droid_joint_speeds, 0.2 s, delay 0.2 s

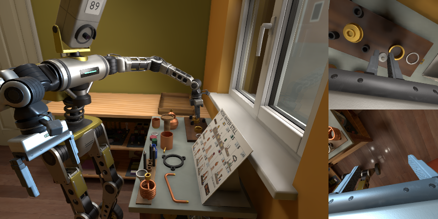R joints 134 101 -122 128 -95 93 -152, 323 -400 262, 20 0 -98, 0 -100 0, 110. L joints 90 56 -116 62 97 -60 35, 529 475 115, 13 7 -99, 48 -88 0, 20. Torso joints 464. Base. Camera 695 -657 579, -31 88 -36, 94 34 2

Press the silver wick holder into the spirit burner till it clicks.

[0.00, 0.00, 0.00, 0.00, 0.00, 0.00, 0.00, 0.00, -0.34, -0.03, 0.22, -0.72, 0.30, -0.01, -0.66, 1.00, 0.000, 0.000, 0.000, 0.00]
